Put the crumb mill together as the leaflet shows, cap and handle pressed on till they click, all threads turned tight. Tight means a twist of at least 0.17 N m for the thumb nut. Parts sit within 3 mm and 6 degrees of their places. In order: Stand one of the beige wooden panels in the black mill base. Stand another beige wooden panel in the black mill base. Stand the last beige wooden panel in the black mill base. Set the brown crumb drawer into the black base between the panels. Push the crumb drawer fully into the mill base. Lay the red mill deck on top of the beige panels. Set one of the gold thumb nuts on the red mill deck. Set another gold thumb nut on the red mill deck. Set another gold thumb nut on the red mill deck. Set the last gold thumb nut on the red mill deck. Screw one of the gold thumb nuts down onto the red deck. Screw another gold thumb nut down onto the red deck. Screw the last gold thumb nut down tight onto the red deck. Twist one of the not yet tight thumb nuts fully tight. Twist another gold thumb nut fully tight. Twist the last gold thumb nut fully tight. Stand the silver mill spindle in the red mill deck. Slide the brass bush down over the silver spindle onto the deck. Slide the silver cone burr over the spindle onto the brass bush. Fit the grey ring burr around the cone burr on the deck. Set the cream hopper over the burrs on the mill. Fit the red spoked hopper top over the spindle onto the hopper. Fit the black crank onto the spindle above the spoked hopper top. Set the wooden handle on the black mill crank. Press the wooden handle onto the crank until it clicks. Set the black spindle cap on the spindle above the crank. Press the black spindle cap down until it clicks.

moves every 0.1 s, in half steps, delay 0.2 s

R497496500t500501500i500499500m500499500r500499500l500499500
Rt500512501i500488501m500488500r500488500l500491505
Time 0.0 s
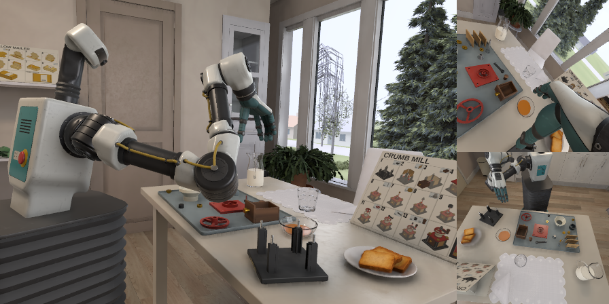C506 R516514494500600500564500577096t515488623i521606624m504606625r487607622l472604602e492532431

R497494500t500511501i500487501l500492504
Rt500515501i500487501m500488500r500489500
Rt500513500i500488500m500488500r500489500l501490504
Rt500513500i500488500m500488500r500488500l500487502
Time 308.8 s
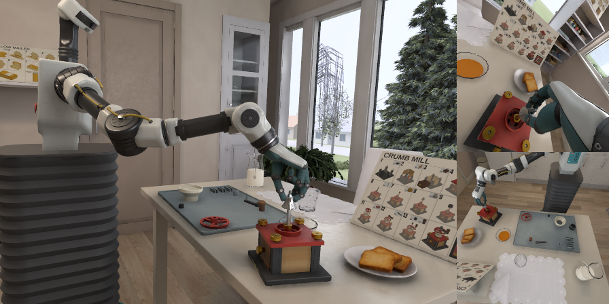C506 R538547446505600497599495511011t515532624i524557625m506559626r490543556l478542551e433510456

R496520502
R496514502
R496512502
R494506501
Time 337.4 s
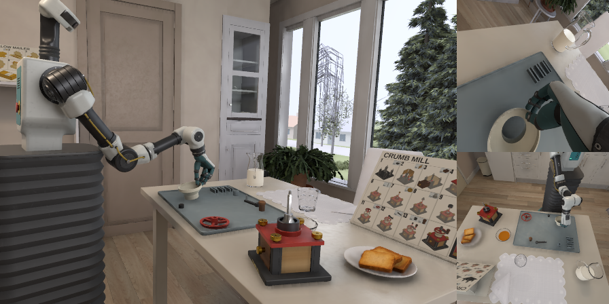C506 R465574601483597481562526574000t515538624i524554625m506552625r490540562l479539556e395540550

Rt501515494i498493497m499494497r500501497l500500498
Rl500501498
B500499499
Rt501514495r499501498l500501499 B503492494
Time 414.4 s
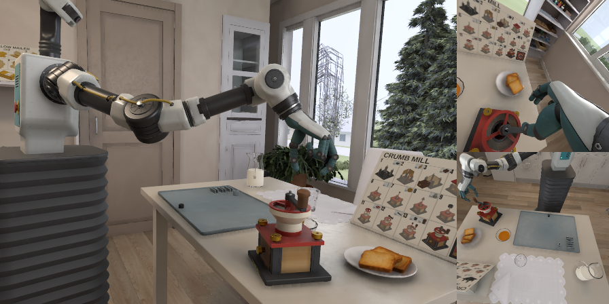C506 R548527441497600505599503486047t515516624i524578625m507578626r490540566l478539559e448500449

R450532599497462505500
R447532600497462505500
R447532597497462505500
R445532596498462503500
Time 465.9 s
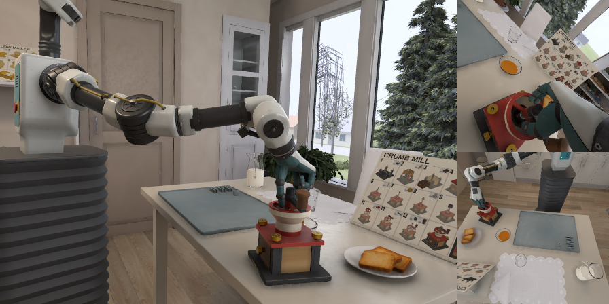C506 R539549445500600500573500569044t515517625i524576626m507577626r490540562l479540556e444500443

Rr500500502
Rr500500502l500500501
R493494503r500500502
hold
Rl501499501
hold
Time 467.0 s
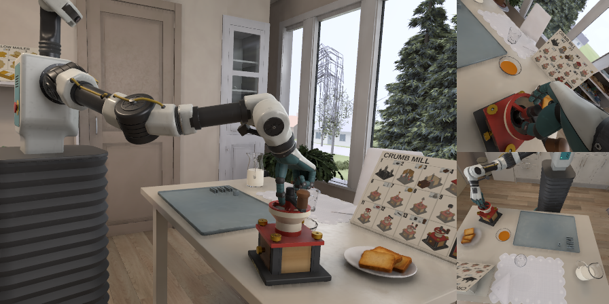C506 R539546445500600500573500569044t515517625i524576626m507576626r490540566l479539560e444500443

R493478500t500501500i500499500r500500501
R493488500t500504499i500498499m500498499r500501500
Rt499500500i500499500m500499500r500500501
hold
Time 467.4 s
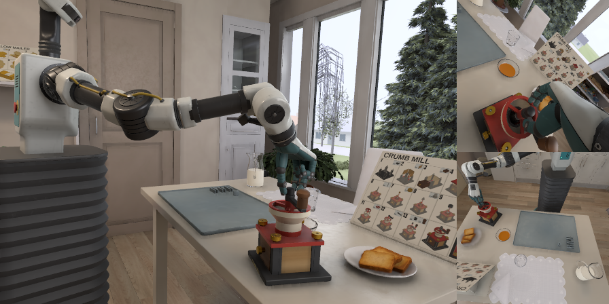C506 R538541444500600500573500569036t516522624i524573625m507573625r490540566l479539559e444497442

Rt500503501i500497501m500496501
Rt500504500i500496500m500495500
Rt500505500i500495500m500494500
Rt500505500i500494500m500494500
Rm500494500
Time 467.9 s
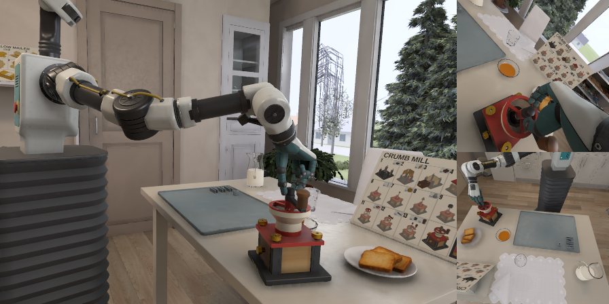C506 R538541444500600500573500569030t515524625i524570626m506569626r490540566l479539559e444497441

Rt500504500i500495500m500494500
Rt500504500i500494500m500494500
Rt500505500i500494500m500497500
Rt499500500i500494500m500500499
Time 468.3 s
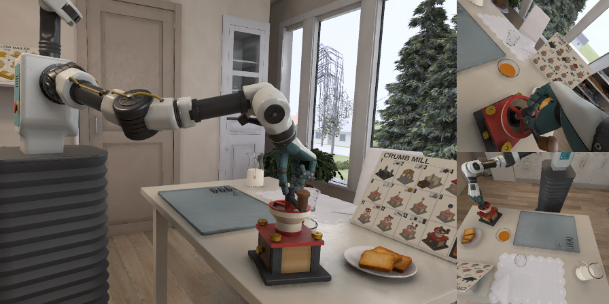C506 R538541444500600500573500569018t515529625i524564626m506562626r490540566l479539559e444497441

Rt500505498i499498499m500496498r500500499
Rt501510497i499496498m499494497r500500497l500501498
Rt501511497i499497498l501500497
Rr500500497
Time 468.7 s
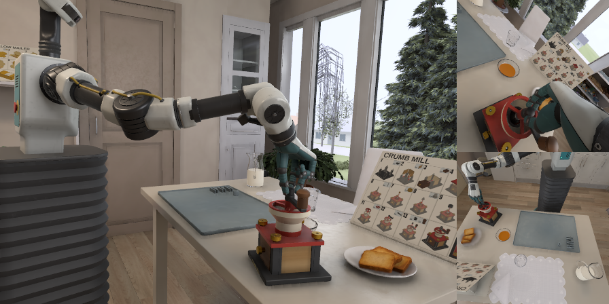C506 R538541444500600500573500569016t515529625i524560626m507561626r490540566l479539559e444497441

Rr500500497l501501498
Rr500500497l501500498
R494496505i499495498r500500497l500500498
R495494507500498500500t501510497r500500497l500500498
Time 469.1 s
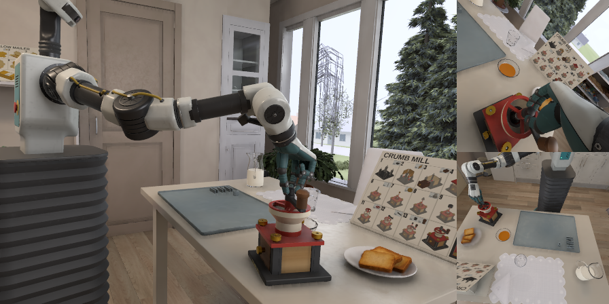C506 R538541444500600500573500569014t515531624i524561625m506560625r490540563l479539556e444497441

R496494509t501511497l500500498
R496494509r500501497l500501498
Rl500501498
hold
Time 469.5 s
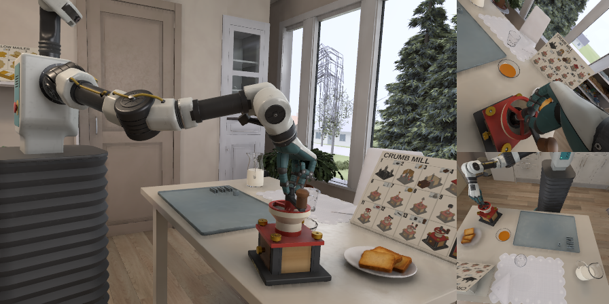C506 R539541445500600500572500569014t515531624i524561625m506560625r490540559l479540554e444498442

R492496501t501511497m500495498r500501499l500501499
R493496500t501512497l500501499
Ri499494498r499501499
Rm500494498r499501499
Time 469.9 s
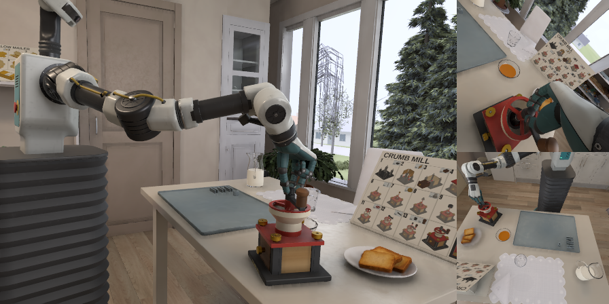C506 R539541445500600500572500569014t515531624i524561625m506560625r490541557l478541552e444498442

hold
Rt501512496r500502499
Rt501509498i499495499m500496499r500501500
Rt500503500i500499500m500499500r500499500
Rt500499500i500501500m500501500r500499500
Rt500497500i500503500m500503500
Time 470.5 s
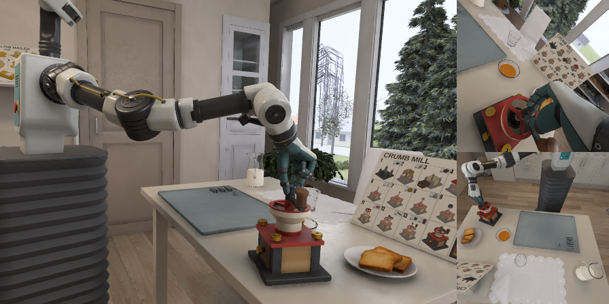C506 R539541445500600500572500569014t515531624i524561625m506560626r490543556l478542551e445498443

Rt500495499i500506499m500507499r500500501l500500501
Rt500485499i500515500m500517499r500500503l500499501
Rt500488500i500513500m500514500r500499504l501498505
Rt500492500m500509500r500499507l500499504
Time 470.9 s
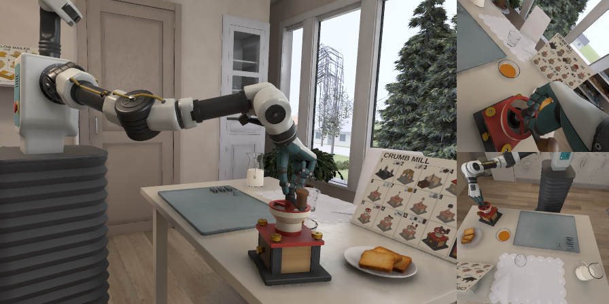C506 R539541445500600500572500569023t515527624i524565625m506565625r490542557l478542551e445498443

Rt500499500l501498504
Rr500500504l501498503
Rr500500502l501499503
R494494501r500500502
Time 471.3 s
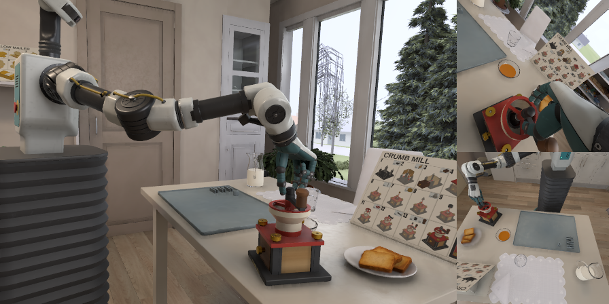C506 R539541445500600500572500569044t515517624i524577625m506576625r490540563l478539556e445498443

hold
Rl500500501
Rl500500501
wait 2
R492472501t500492500i500507500m500507500
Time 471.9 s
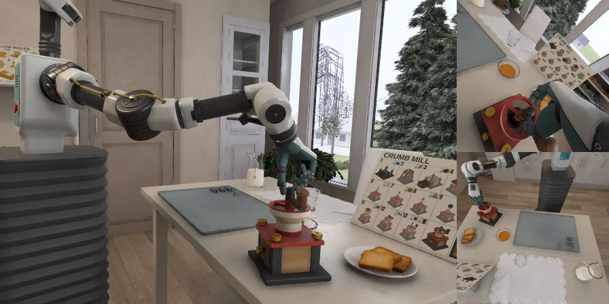C506 R539541445500600500572500569044t515517624i524577625m506576625r490540566l479539559e445498443

R492448501t500487500i500513500m500513500
R494428501
R493420503
R493418503
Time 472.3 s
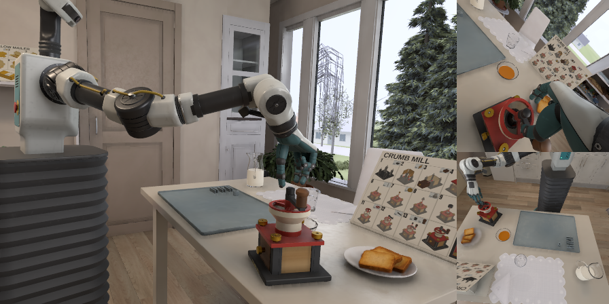C506 R539534445500600500572500569061t515509624i524586625m506585625r490540566l479539559e445496442

R492420501
R493432503
R493446503
R493468503
